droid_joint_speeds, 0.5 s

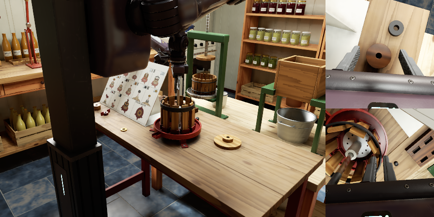R joints 107 13 -118 109 -60 5 49, 398 -7 185, 3 4 -100, 70 71 5, 12. L joints 81 17 -132 46 -71 0 42, 569 368 56, -5 51 -86, 100 10 0, 77. Torso joints 823. Base. Camera -487 -757 564, 67 64 -38, 69 -73 1

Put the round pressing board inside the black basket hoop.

[-0.05, 0.64, -0.14, -0.19, 0.16, 0.51, -0.77, 0.52, 0.00, 0.00, 0.00, 0.00, 0.00, 0.00, 0.00, 0.30, 0.000, 0.000, 0.000, 0.000]
